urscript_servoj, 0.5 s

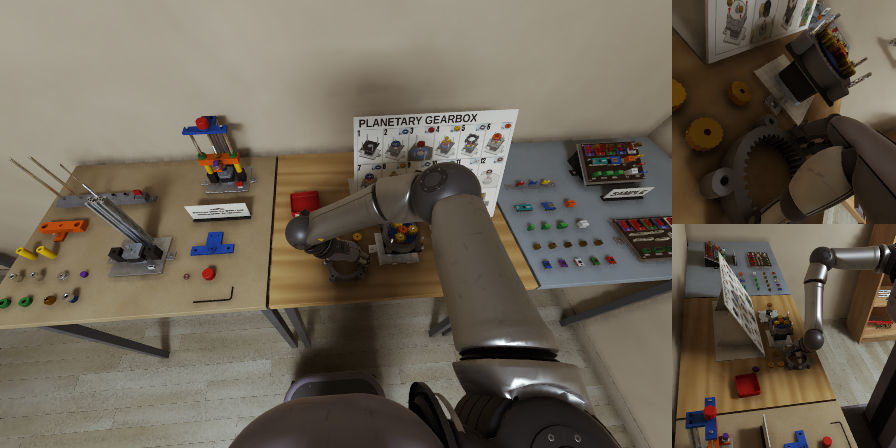R joints 93 8 50 90 88 88 -8, 432 -54 19, 0 -1 -100, 0 -100 1, 81, tips 12 -16 101, 18 91 104, 3 90 105, -10 87 102. Torso joints 809. Base. Camera 121 -6 669, 55 -4 -83, -7 -100 0
servoj([1.6259, 0.1312, 0.8743, 1.5708, 1.5351, 1.5277, -0.1335])
rq_move(0)
set_thumb([0.012, -0.016, 0.101])
set_index([0.018, 0.091, 0.104])
set_middle([0.003, 0.090, 0.105])
set_ring([-0.010, 0.087, 0.102])
set_torso([0.809])
set_base([0.000, 0.000, 0.0000])

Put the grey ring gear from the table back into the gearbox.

servoj([1.6752, 0.1502, 0.8958, 1.6176, 1.5616, 1.5548, -0.1329])
rq_move(21)
set_thumb([0.012, 0.008, 0.105])
set_index([0.017, 0.074, 0.108])
set_middle([0.003, 0.081, 0.106])
set_ring([-0.011, 0.080, 0.103])
set_base([0.000, 0.000, -0.0005])
